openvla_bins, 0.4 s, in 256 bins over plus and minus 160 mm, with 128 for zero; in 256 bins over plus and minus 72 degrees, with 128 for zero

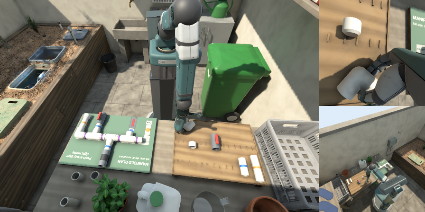R 152 114 873, 44 14 89, -55 83 14, 46, tips 15 16 124, 24 77 125, 6 78 125. Base. Camera 1732, -2 -61 -79

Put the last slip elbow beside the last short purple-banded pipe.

128 128 129 128 128 128 96 128 133 128 128 124 128 128 124 128 128 128 128
